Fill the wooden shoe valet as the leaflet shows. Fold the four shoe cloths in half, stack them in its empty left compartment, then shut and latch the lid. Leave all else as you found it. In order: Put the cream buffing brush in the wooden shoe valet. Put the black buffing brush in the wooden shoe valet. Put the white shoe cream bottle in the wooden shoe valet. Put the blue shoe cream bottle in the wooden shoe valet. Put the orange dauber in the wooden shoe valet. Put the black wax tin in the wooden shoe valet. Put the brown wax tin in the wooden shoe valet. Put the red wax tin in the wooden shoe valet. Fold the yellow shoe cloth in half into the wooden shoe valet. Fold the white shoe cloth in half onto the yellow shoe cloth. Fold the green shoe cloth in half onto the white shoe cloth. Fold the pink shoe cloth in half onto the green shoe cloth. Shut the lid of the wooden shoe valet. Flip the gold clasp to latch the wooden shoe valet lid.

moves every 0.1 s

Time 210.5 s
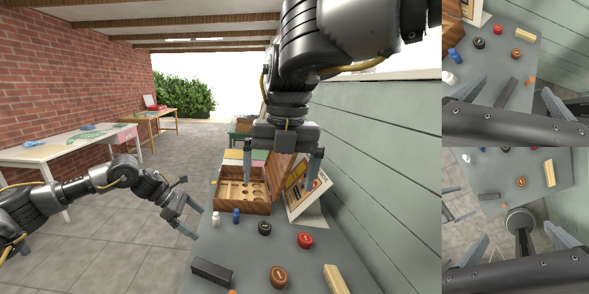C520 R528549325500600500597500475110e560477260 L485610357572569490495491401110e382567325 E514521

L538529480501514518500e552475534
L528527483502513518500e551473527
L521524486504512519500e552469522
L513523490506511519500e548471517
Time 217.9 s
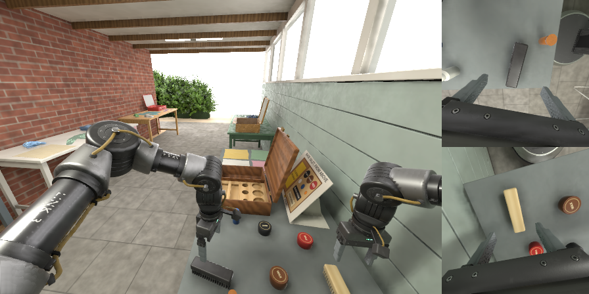C520 R601629340500600500401500513079e621536287 L491632356500600500463500407099e439534339 E514521

R500544499 L501542500500500500473
R499548498501500500495 L501546500
R499548498 L500546499
R499540498 L499536499
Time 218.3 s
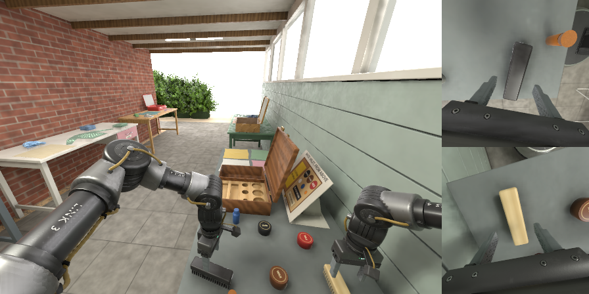C520 R601646339500600500401500514072e622548289 L491647355499600499463499407072e441547341 E514521

R499533498 L500528499
R500526499 L500523500
R500523500 L499522500
R500519500 L500518500
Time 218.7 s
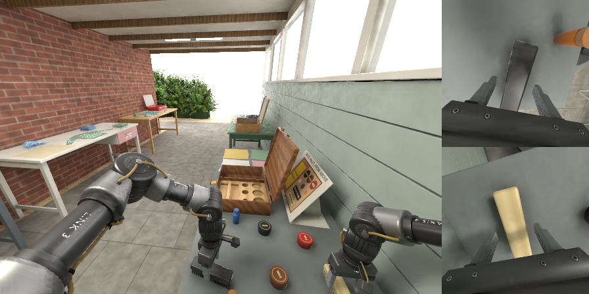C520 R601660338500600500401500514072e621557291 L490660355499600500463499407072e442555343 E514521

R500514500 L500513500e504507500
R500507499
hold
R500499500
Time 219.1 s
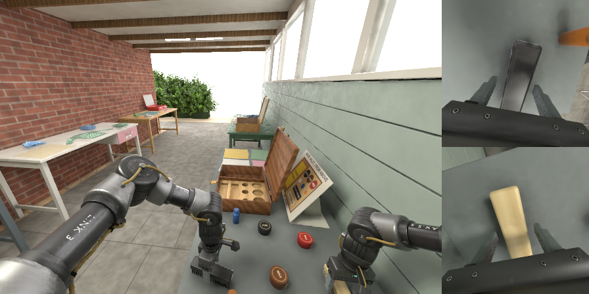C520 R601664338500600500401500514072e621559291 L491663355500600500463500407072e443557342 E514521

L500500500
hold
R500500500500500499460 L500501500500500500460
R500500500500500499460 L500500499500500500460
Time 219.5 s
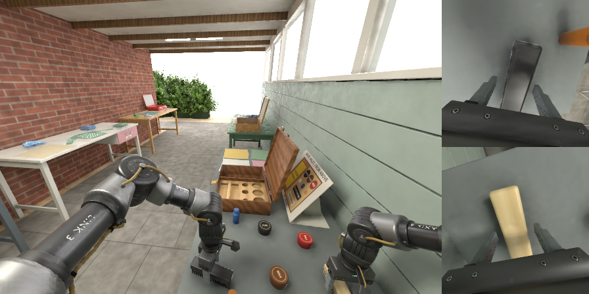C520 R601664339500600500401500514068e621559291 L491664355500600500463500407072e443557342 E514521

R500500500500500500460 L500500499500500500460
R500500500500500500460
R500500499500500500460 L500500500500500500460
R500500499500500500490 L500500500500500500460
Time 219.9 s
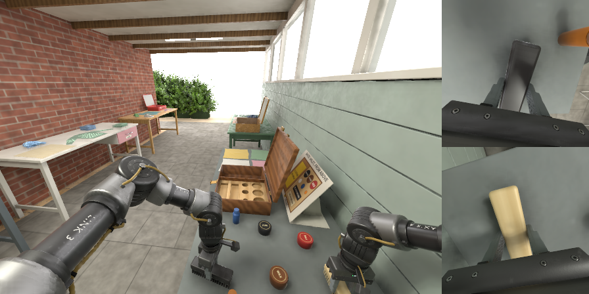C520 R601664339500600500401500514043e621559291 L491664355500600500463500407044e443557342 E514521

R500500500500500500490 L500500500500500500490
R500500500500500500490 L500500500500500500490
L500500500500500500490
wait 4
R500489500 L500496500
R500476500 L500491500
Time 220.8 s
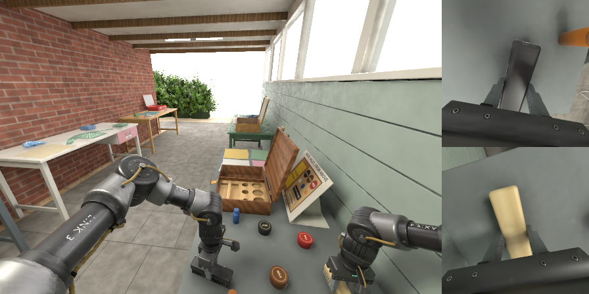C520 R601663338500600500401500514043e621558291 L491663355500600500463500407043e443557342 E514521

R499460500 L500485500
R499452498e504467493 L499482499
R497454495500503500500e504468492 L500479500
R495464491499507500500e504476492 L500479499
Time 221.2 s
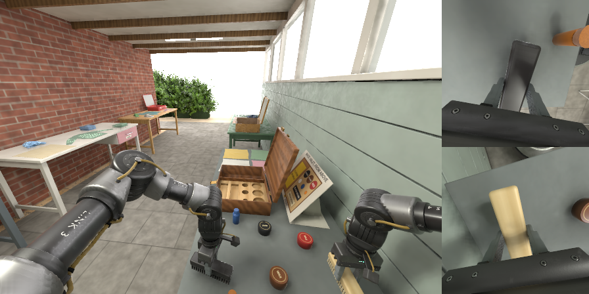C520 R600646338500600501401500515043e623547288 L491657355500600500463500407043e442552342 E514521

R494477491499512500500e504486493 L500480499
R495485492500516501500e504491494 L500480500
R494490491500518501500e504495495 L499480500
R494490491500518500500e504497496 L498480499
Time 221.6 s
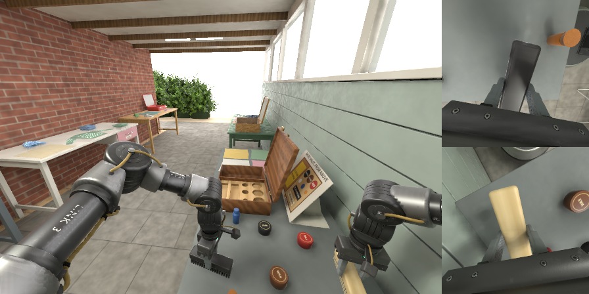C520 R598638334500600501406500535043e625542285 L491648355500600500463500407043e440546341 E514521

R494491490500518500500 L497480498
R495493489500518500500 L496481497
R496494489500518500500 L494483495500499501500
R497493488499519501500 L493483494
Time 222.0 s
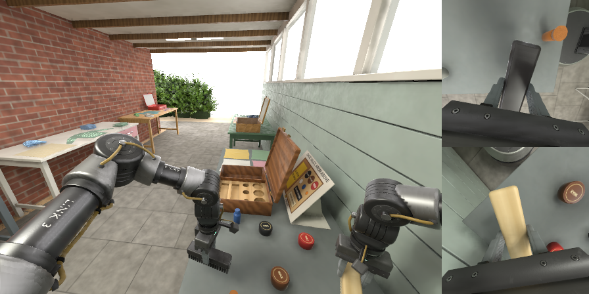C520 R596635330501600500418501558043e628542283 L489641354500600500464500407043e439541340 E514521

R498493488500519501500 L493485493500498500500
R500493487500519501500 L492486492500498500500
R501493487500519501500 L492488491500498501500
R503493487500519501500 L493488491
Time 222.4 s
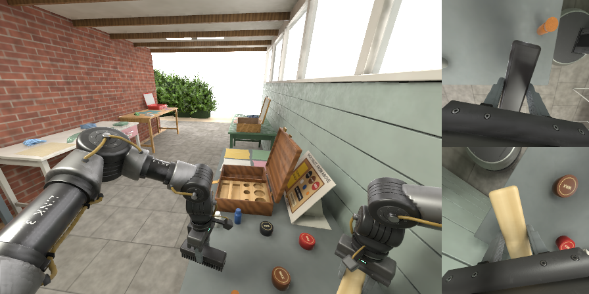C520 R593631325501600500436501577043e632541281 L485636351501600500466500406043e434537339 E514521

R510505502501494501500 L513502500500500501500 B500500500
B500500500
R512507505501490501500
hold
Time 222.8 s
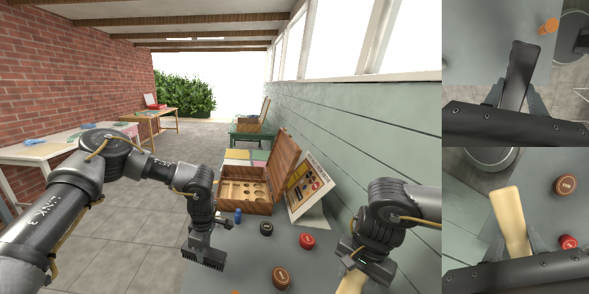C520 R593631326501600500435501576043e631541281 L486637352501600500466500406043e435538339 E514521

hold
R504502497500503501500
R500501498
R498501499 L507498500
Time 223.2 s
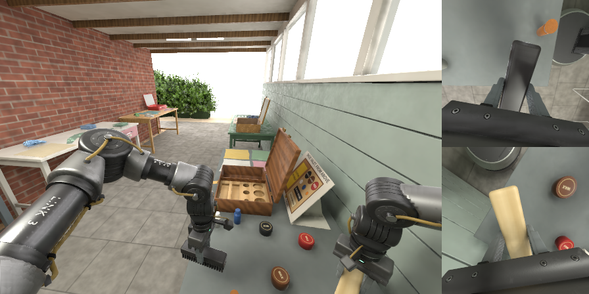C520 R592631327501600501433500575043e630541283 L485637352501600500466500406043e434538340 E514521

R499503501
R505503502 L504500502 B500500500
B500500503
B500500509
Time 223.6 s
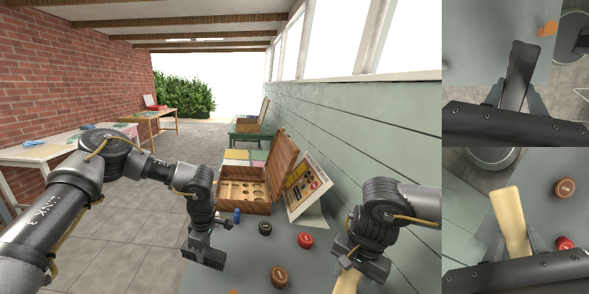C520 R591632327501600500433500575043e629541283 L485637352500600500466500406043e433538340 E514521

B500500517
hold
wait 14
E499502
E487518
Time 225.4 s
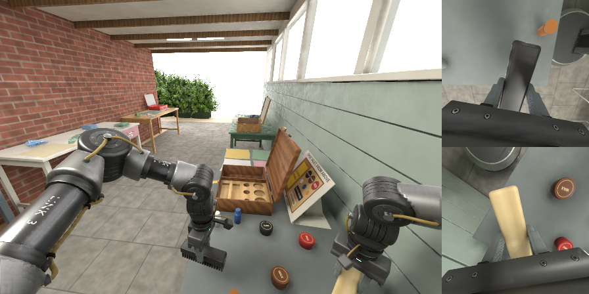C521 R590632327500600500433500574043e628541284 L484636352500600500467500406043e432538340 E514521

E469545
E452569
E448575
E459559
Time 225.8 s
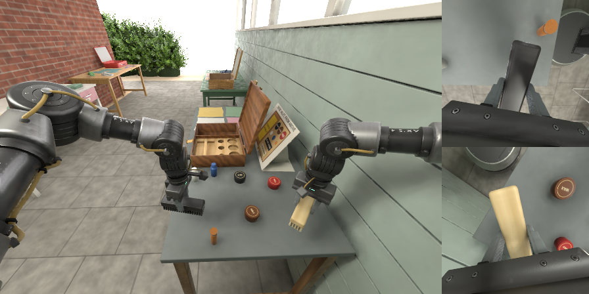C534 R573627342500600500422500563043e617536305 L465631350500600500482500402043e415533329 E505534

hold
hold
hold
hold
hold
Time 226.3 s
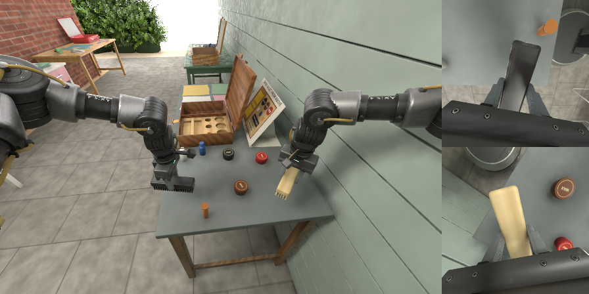C540 R563624348500600500417500556043e610534316 L455629348500600500490500400043e407530323 E500541

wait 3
R502501501e494485499
Re489476499
hold
hold
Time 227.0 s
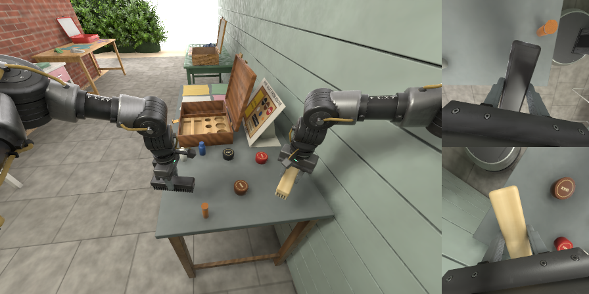C541 R563624349500600500417500556043e610533316 L455629348500600500490500400043e407530323 E500541

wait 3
E498499
E481492
E453478
E419462
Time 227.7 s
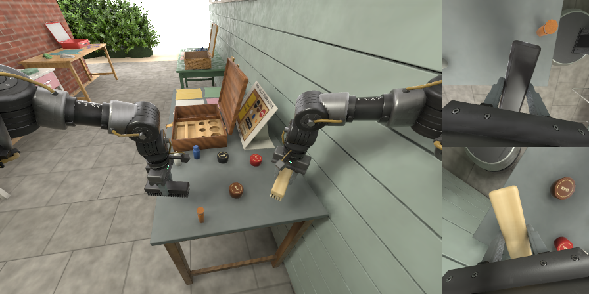C539 R554625353500600500413500550043e604534323 L446629344500600500497500400043e401531316 E496539

E389448
E370439
E363435
R502501501 E371439
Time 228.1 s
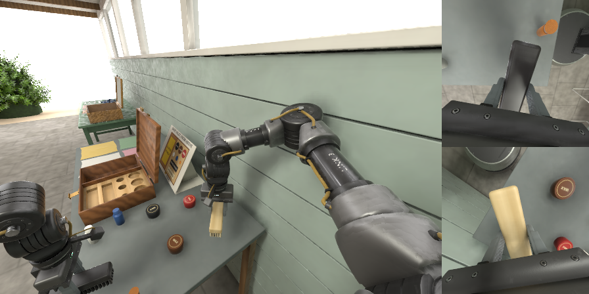C525 R486630362500600500400500501043e544539361 L397635301500600500547500412043e371536254 E466525

E392449
E424464
hold
hold
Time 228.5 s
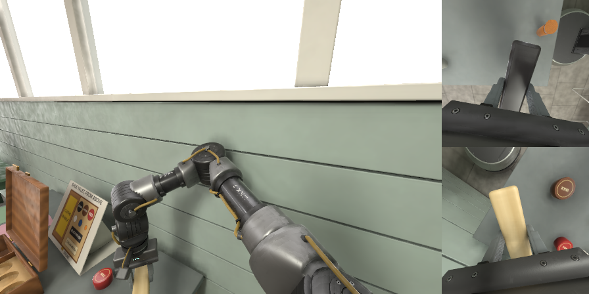C514 R436634347500600501407500463043e490543367 L377639256500600500577500436043e370540203 E444515

hold
hold
hold
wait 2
R486501493
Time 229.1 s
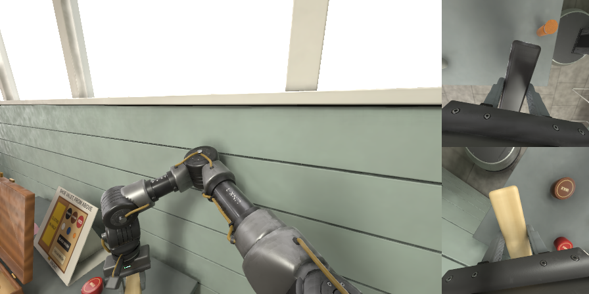C513 R434634345500600500408500461043e487544367 L376639254500600500578500438043e371540200 E443514

R471500483
R462498476
R460497474
R461497474
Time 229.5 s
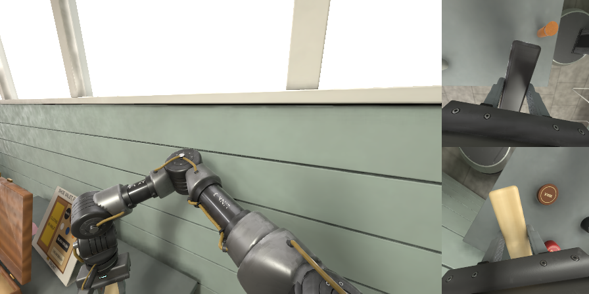C514 R422634337500600500408500461043e473544357 L376639253500600500578500438043e371540199 E443514

R466498477
R479499486
R492499495
hold
